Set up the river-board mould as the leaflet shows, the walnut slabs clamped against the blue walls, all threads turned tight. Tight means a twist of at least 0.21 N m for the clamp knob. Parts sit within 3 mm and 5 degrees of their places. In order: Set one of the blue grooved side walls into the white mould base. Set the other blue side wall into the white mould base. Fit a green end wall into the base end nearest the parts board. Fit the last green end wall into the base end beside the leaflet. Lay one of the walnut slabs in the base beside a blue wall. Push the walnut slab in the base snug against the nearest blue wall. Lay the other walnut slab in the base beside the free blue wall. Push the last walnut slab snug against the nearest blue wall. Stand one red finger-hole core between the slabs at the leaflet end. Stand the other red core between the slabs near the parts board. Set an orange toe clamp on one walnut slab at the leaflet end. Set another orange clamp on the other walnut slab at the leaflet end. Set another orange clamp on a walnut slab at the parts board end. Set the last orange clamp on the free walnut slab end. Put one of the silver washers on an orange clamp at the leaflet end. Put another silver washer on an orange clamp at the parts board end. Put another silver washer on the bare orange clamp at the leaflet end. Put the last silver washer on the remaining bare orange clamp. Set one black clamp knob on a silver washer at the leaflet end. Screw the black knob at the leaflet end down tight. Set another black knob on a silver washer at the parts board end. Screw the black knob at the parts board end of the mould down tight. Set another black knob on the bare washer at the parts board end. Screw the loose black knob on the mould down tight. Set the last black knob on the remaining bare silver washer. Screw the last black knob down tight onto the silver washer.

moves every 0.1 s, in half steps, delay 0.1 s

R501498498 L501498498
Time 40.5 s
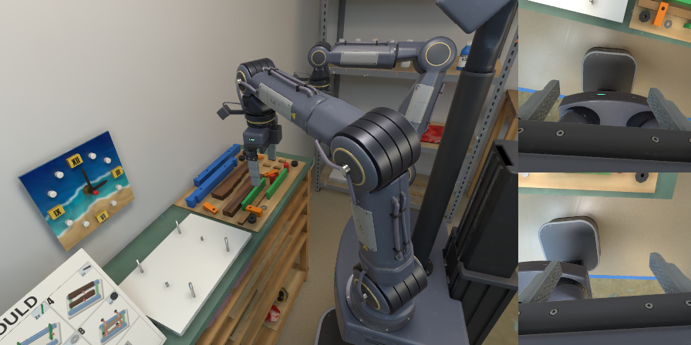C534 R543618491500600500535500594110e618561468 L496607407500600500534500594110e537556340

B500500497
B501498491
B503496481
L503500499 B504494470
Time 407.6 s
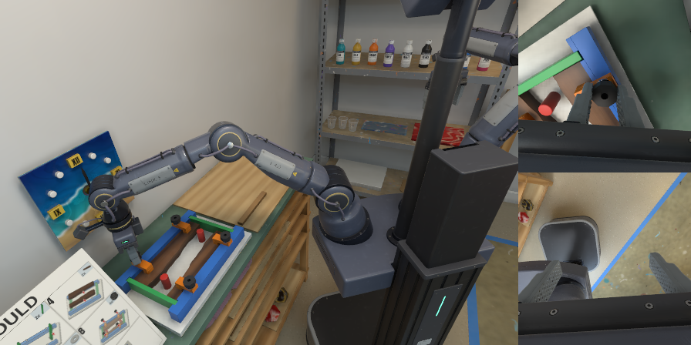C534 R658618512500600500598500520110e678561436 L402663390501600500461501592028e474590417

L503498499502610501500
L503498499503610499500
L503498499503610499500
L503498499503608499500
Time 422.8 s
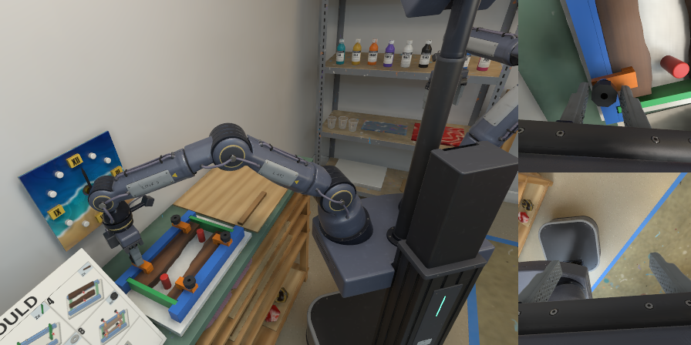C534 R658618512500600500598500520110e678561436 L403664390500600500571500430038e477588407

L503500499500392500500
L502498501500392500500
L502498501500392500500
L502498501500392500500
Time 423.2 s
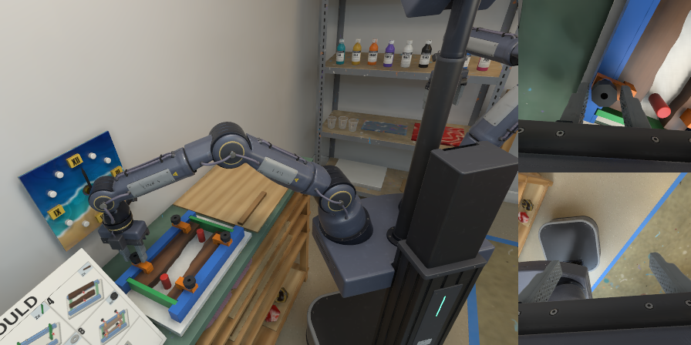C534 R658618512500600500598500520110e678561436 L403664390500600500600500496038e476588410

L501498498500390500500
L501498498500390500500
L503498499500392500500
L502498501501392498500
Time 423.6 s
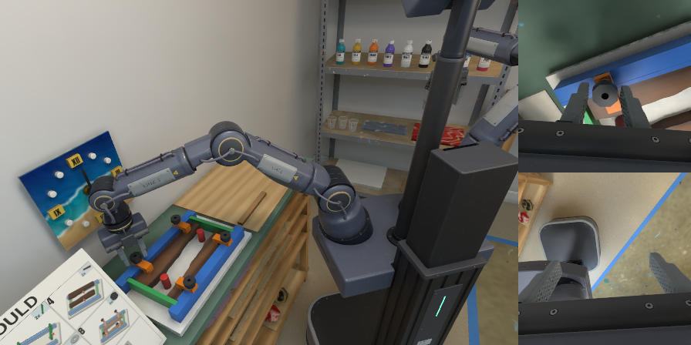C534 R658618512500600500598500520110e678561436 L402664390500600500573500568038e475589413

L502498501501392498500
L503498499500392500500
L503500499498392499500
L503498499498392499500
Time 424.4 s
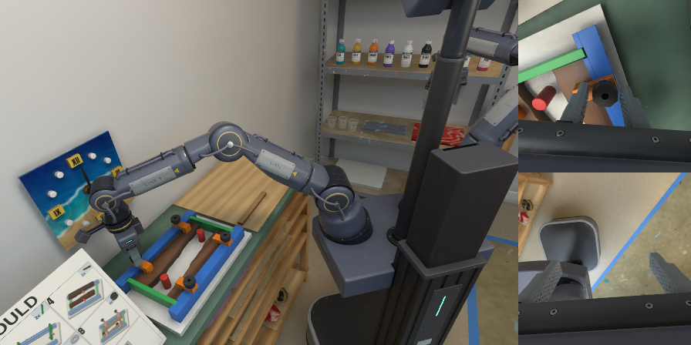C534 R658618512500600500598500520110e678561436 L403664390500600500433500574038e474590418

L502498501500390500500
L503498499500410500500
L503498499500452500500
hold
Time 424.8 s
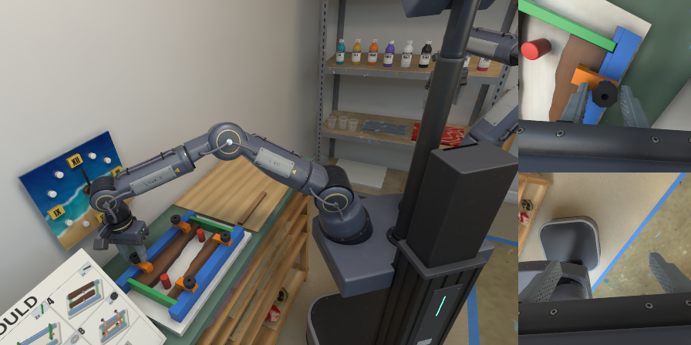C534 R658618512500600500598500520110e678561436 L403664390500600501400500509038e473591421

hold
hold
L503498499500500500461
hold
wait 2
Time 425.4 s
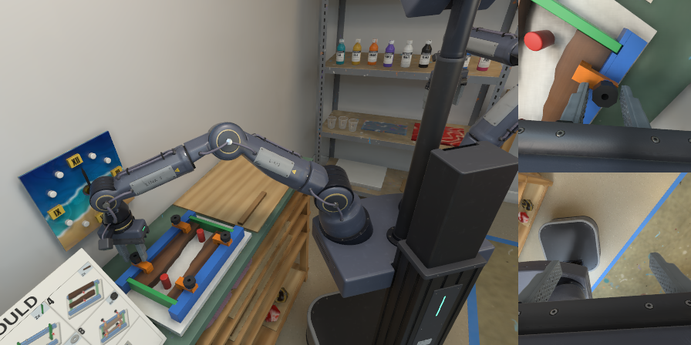C534 R658618512500600500598500520110e678561436 L403664390501600501400501502038e473591421

hold
hold
hold
hold
L503498499500520500500
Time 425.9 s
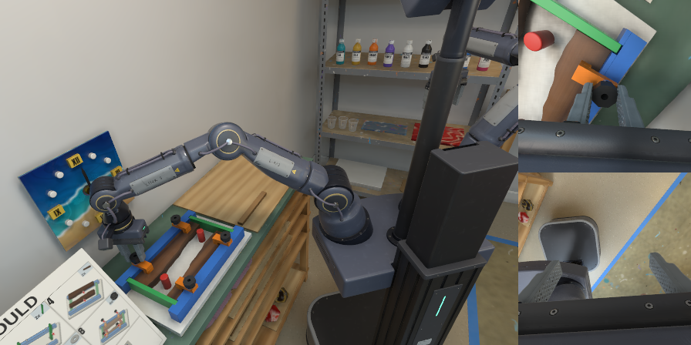C534 R657618512500600500598500520110e678561436 L403664390500600501400500502028e473591421

L503498499500562500500
L503498499500596500500
L503498499500608500500
L503498499502608501500
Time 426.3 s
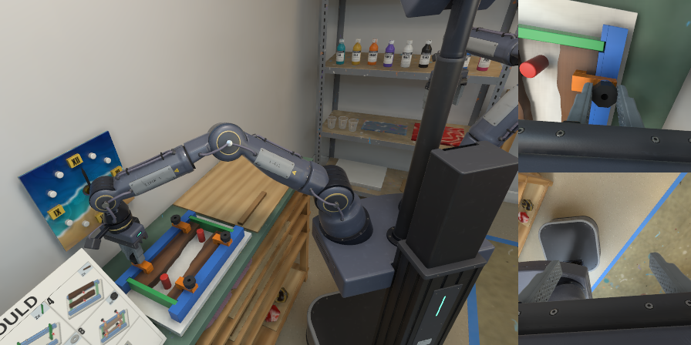C534 R657618512500600500598500520110e678561436 L402664390501600500412500548028e473591420

L503498499502610501500
L503498499502610501500
L503498499502608501500
L503498499502608501500
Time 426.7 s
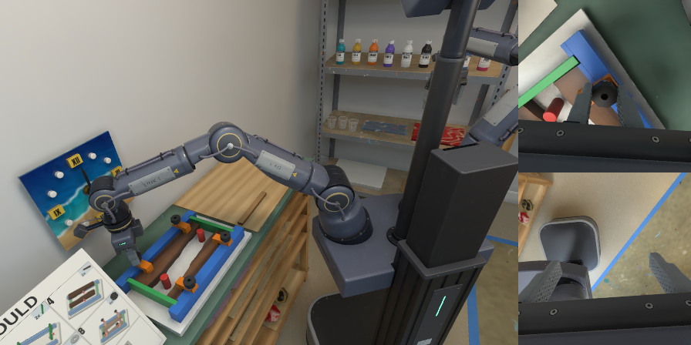C534 R658618512500600500598500520110e678561436 L402664390501600500472500596028e474590417

L503498499502608501500
L503498499502610501500
L503498499502612501500
L503498499503610499500
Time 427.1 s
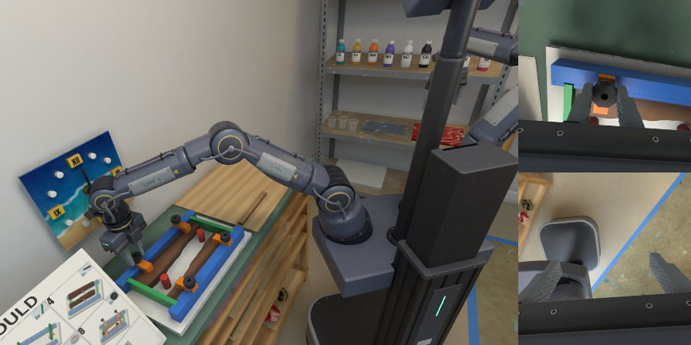C534 R658618512500600500598500520110e678561436 L402664391500600499548500588028e475589414

L503498499503610499500
L503498499503610499500
L503498499503610499500
L504498497503608499500
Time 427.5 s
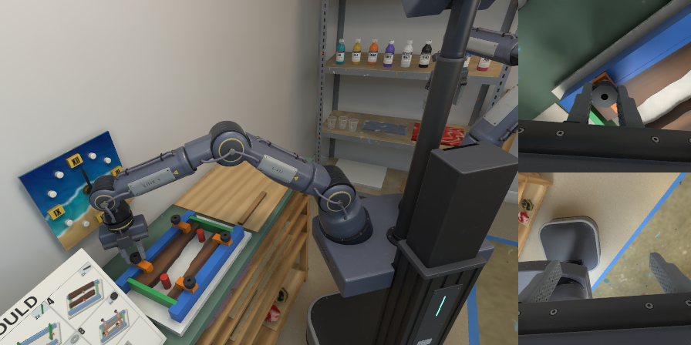C534 R658618512500600500598500520110e678561436 L402664391500600499596500528028e476588412

L504498497503610499500
L504498497503610499500
L501498498501610498500
L501498498501590498500
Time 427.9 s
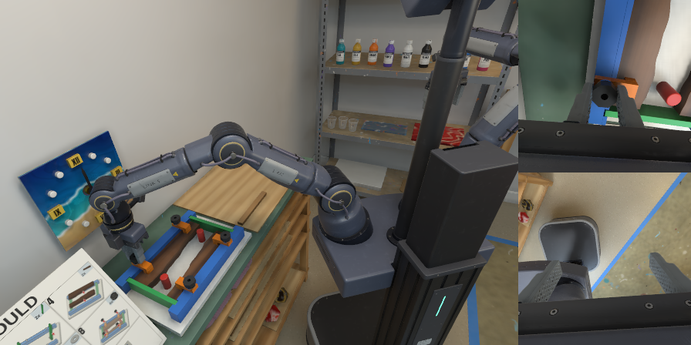C534 R658618512500600500598500520110e678561436 L403664391500600500588500453028e477588409

L501498498501550498500
hold
hold
L501498498500500500500
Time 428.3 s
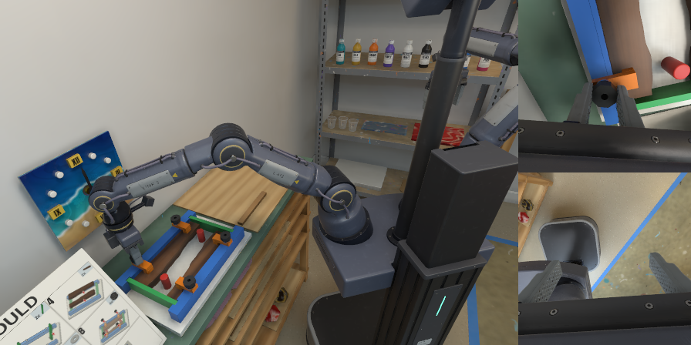C534 R658618512500600500598500520110e678561436 L403664391500600500569500427028e477588407

hold
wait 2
L501498498500498500510
hold
hold
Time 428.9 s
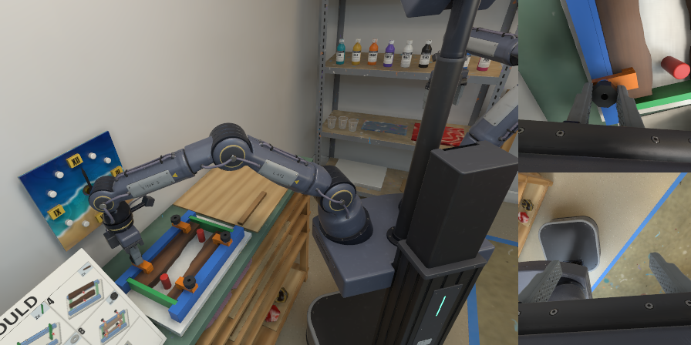C534 R658618512500600500598500520110e678561436 L403664391500600500568500427028e477588407

hold
hold
L502498501500468500500
L502498501500426500500
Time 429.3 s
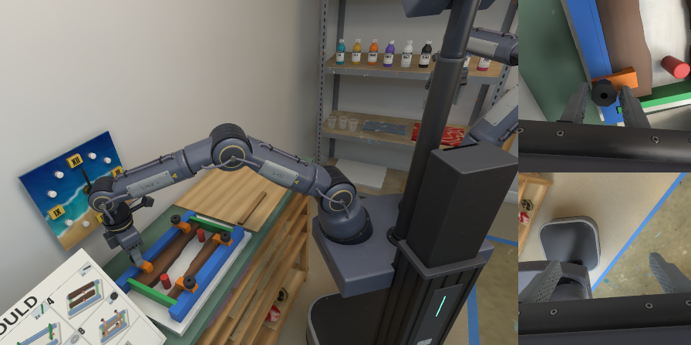C534 R658618512500600500598500520110e678561436 L402664390500600500569500427038e477588407

L502498501500398500500
L503498499500392500500
L503498499500390500500
L503498499501388498500
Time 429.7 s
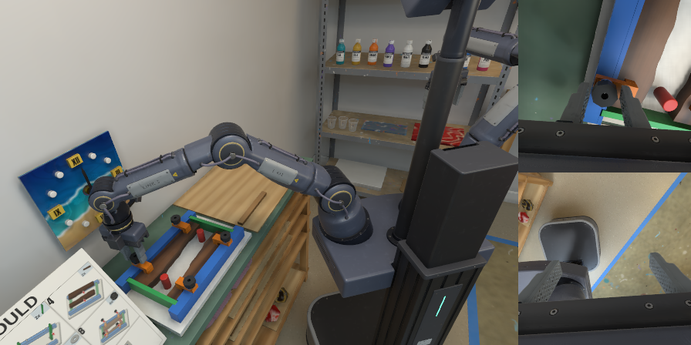C534 R658618512500600500598500520110e678561436 L402664390500600500598500481038e476588409

L502498501501390498500
L502498501498390499500
L502498501498392499500
L503498499500390500500
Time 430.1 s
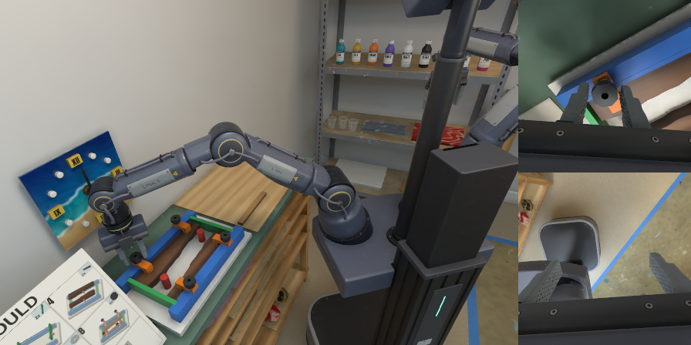C534 R658618512500600500598500520110e678561436 L403664390501600500583499556038e475589412

L501498498500390500500
L501498498500390500500
L502498501500392500500
L502500501500390500500
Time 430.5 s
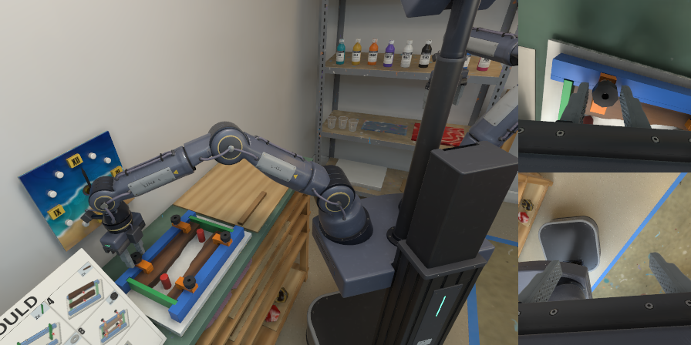C534 R658618512500600500598500520110e678561436 L402664390500600500519500598038e475589415

L502500501500392500500
L503498499498390499500
L503498499500422500500
L502498501500466500500
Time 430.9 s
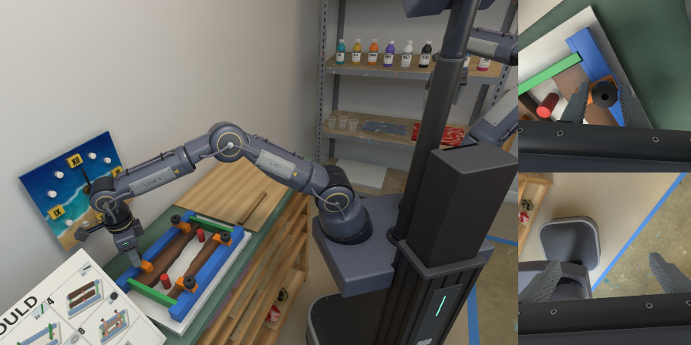C534 R658618512500600500598500520110e678561436 L403664390500600500443500582038e474590418

hold
L503496499500500500500
L503498499500500500461
hold
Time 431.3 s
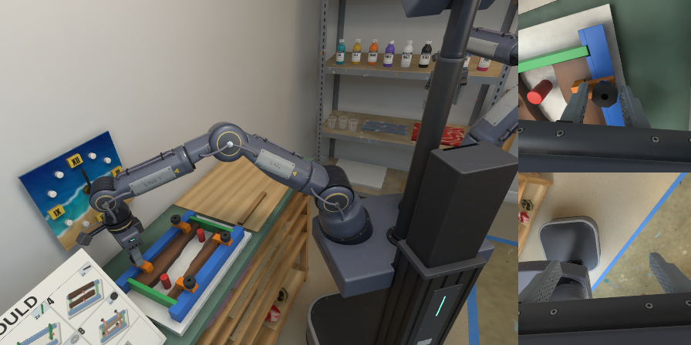C534 R658618512500600500598500520110e678561436 L403664390500600500431500572038e474590418

hold
hold
L503498499500502500500
L503498499500532500500
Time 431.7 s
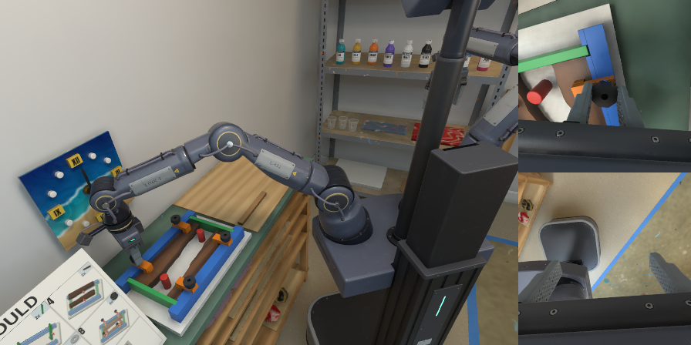C534 R658618512500600500598500520110e678561436 L403664390501600500431500572028e474590418

L503498499500574500500
L503498499502600501500
L503498499502610501500
L503498499502610501500
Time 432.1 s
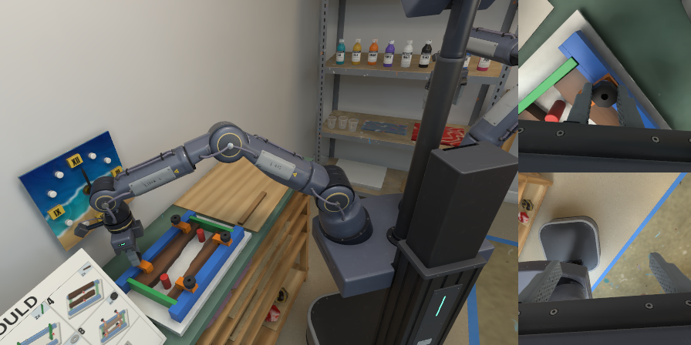C534 R658618512500600500598500520110e678561436 L403664390501600500477500597028e474590417

L503498499502610501500
L503498499502608501500
L503498499502608501500
L503498499503610499500
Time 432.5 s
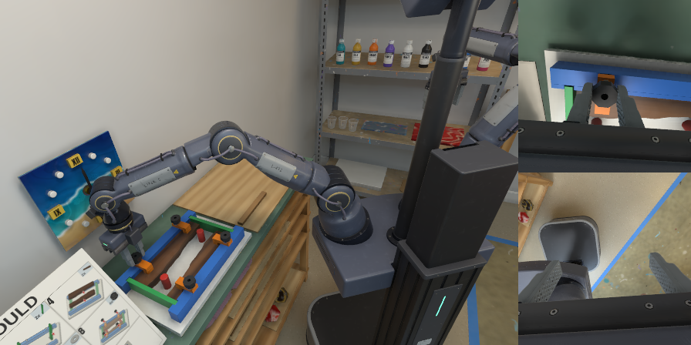C534 R658618512500600500598500520110e678561436 L403665390500600500552500585028e475589414

L503498499503610499500
L503498499503612499500
L503498499503610499500
L503498499503612499500
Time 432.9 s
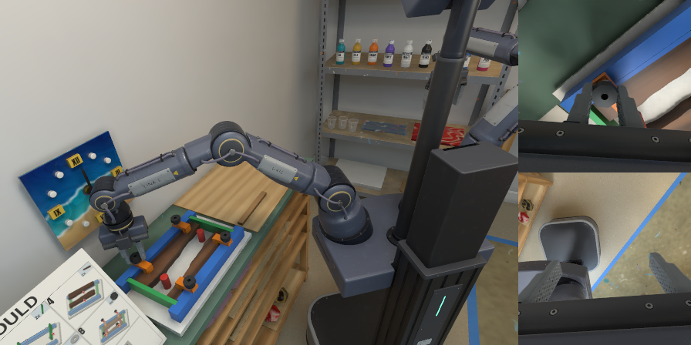C534 R658618512500600500598500520110e678561436 L402665390500600500597500523028e476588411

L503498499503608499500
L503498499501608498500
L503498499501608498500
L503498499501580498500
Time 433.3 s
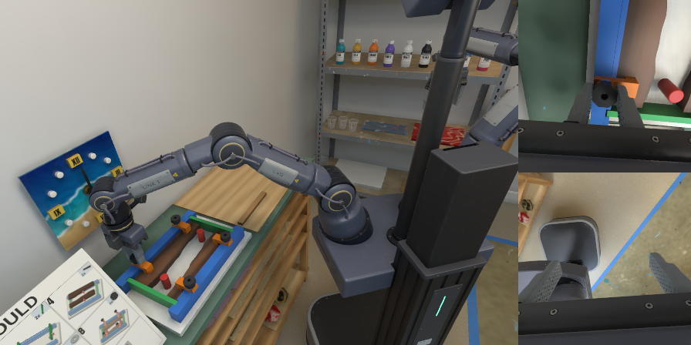C534 R658618512500600500598500520110e678561436 L402665390500600500585500447028e477588409

L503498499501536498500
hold
hold
L503498499501498498510
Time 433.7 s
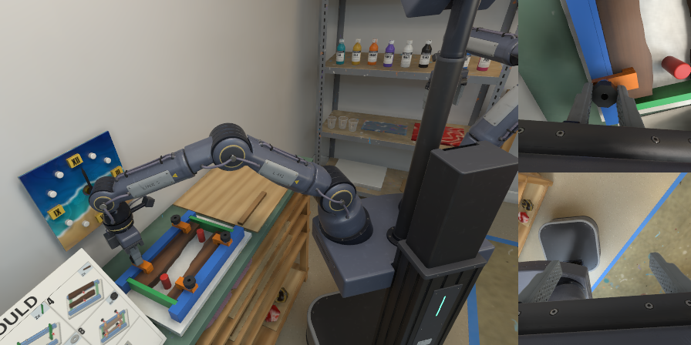C534 R658618512500600500598500520110e678561436 L402665390500600500568500427028e477588407

hold
hold
hold
hold
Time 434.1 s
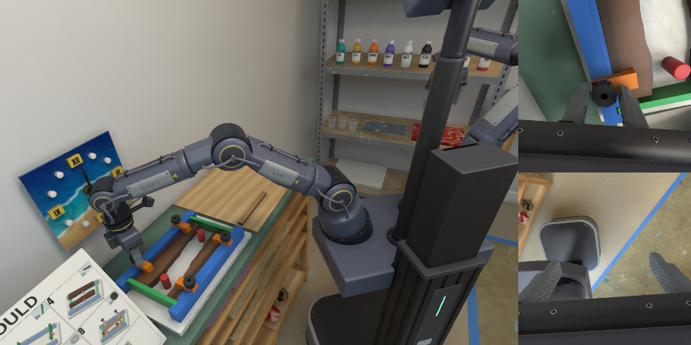C534 R658618512500600500598500520110e678561436 L403665390500600500569500428038e477588407

L502498501
hold
L502498501500470500500
L502498501500428500500
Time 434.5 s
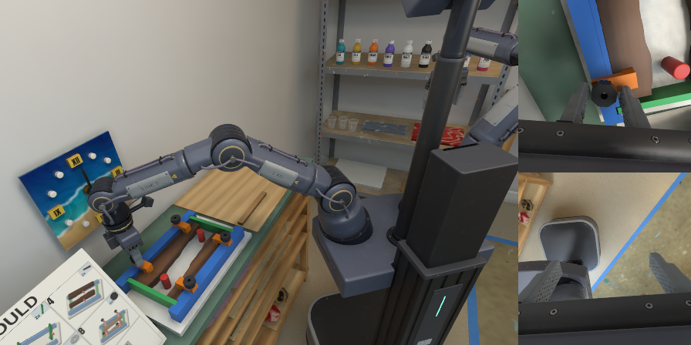C534 R658618512500600500598500520110e678561436 L403665390501600500570500429038e477589407

L502498501500400500500
L503498499500392500500
L503498499498390499500
L503498499498390499500
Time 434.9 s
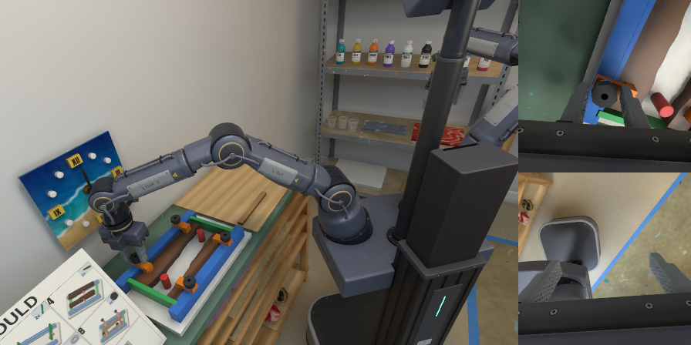C534 R658618512500600500598500520110e678561436 L403665390500600501600500492038e476589409

L502498501500392500500
L501498498500388500500
L502498501500392500500
L502498501500392500500
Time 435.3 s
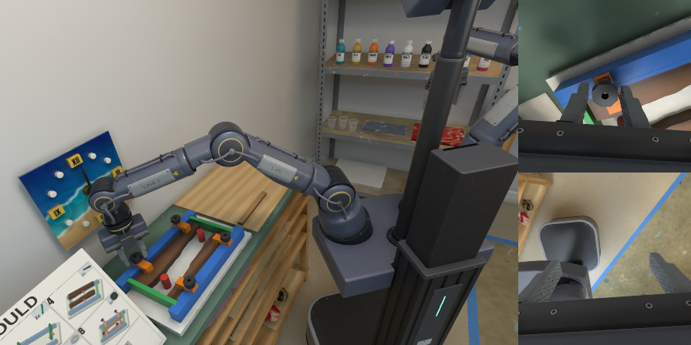C534 R658618512500600500598500520110e678561436 L402665390500600501576499565038e475589412

L502498501500392500500
L503498499498390499500
L503498499498392499500
L503498499500392500500
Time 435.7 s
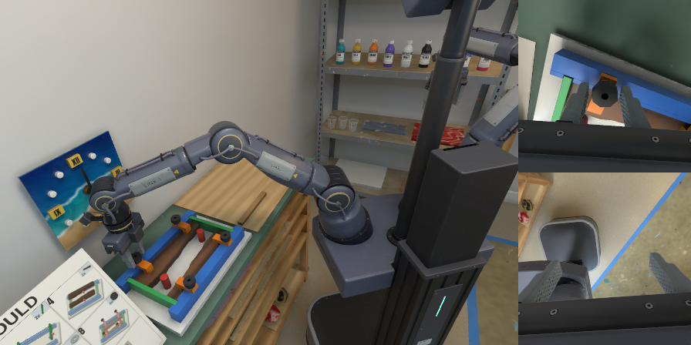C534 R658618512500600500598500520110e678561436 L403665390500600500509500600038e475589415

L502498501500390500500
L502498501500392500500
L500498500500422500500
L501498498500462500500
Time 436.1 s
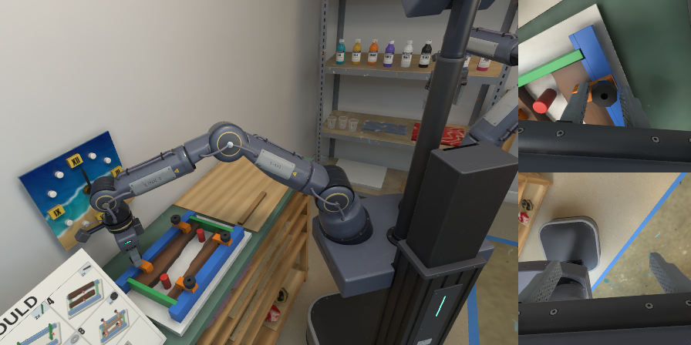C534 R658618512500600500598500520110e678561436 L403665391500600500437500578038e474590418

hold
hold
L503498499500500500461
hold
hold
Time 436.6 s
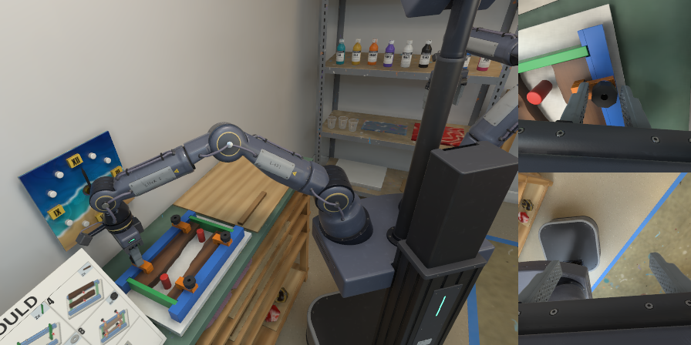C534 R658618512500600500598500520110e678561436 L402665390501600500431500572038e473590418

hold
hold
hold
L503498499500514500500
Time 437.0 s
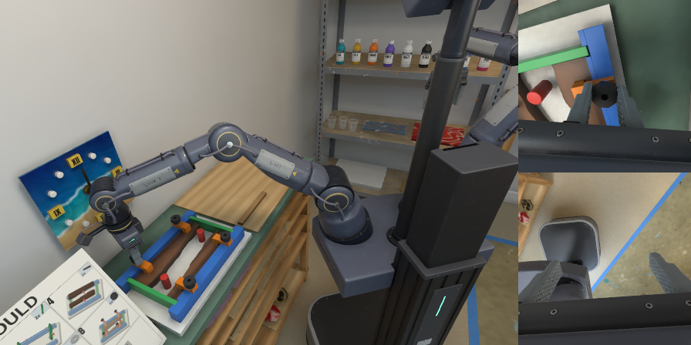C534 R658618512500600500598500520110e678561436 L402665390501600500431500572028e473590418

L503498499502552501500
L503498499502588501500
L503498499502604501500
L503498499502606501500
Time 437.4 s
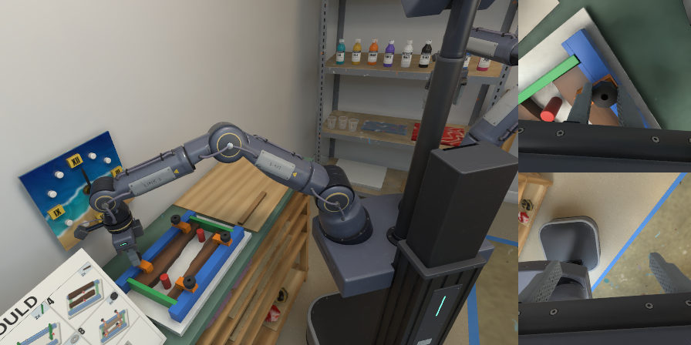C534 R658618512500600500598500520110e678561436 L402665390501600500468500595028e474590417

L503498499502608501500
L503498499502606501500
L503498499502606501500
L503498499502608501500
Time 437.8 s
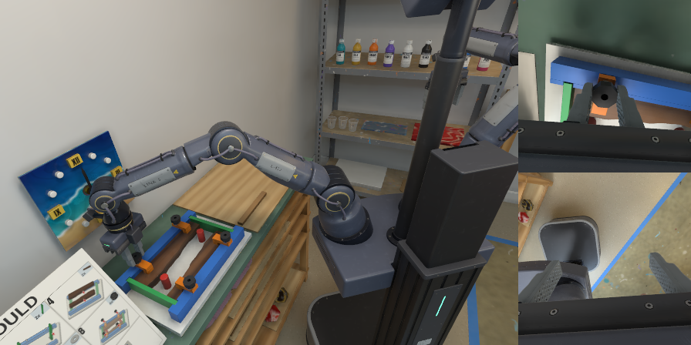C534 R658618512500600500598500520110e678561436 L402665391500600500543500590028e475589415

L503498499503606499500
L503498499503602499500
L503498499503586499500
L503498499503574499500
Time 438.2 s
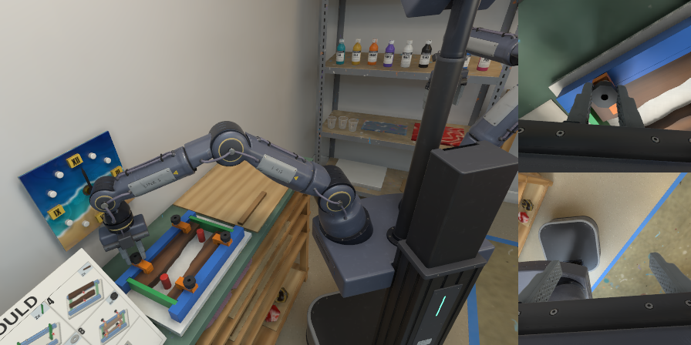C534 R658618512500600500598500520110e678561436 L402665391500600499592500538028e476588412

L503498499503566499500
L503498499503556499500
L503498499501532498500
L503498499500486500500
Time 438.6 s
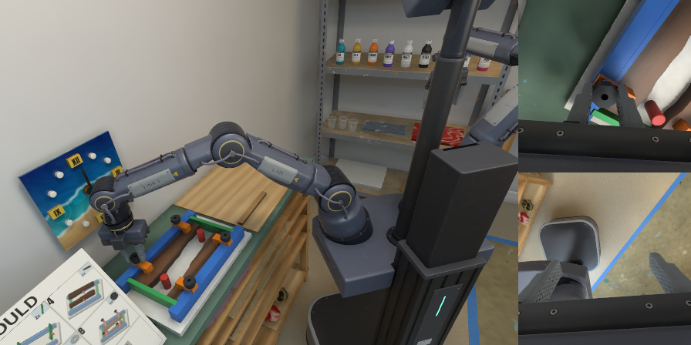C534 R658618512500600500598500520110e678561436 L402665391500600500600500497028e476588410

hold
hold
hold
hold
L503498499500508500500
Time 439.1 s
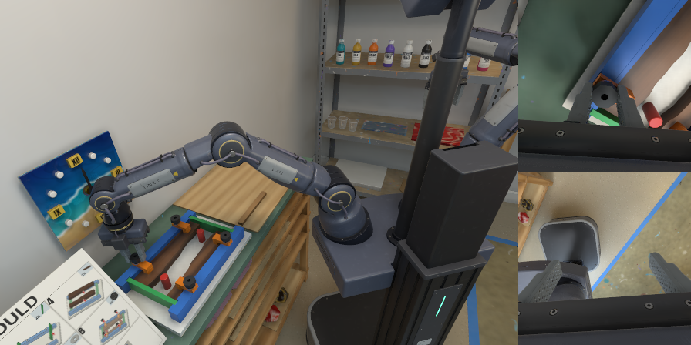C534 R658618512500600500598500520110e678561436 L402665391500600500600500505028e476588410

L503498499500518500500
L503498499500524500500
L503498499500524500500
hold
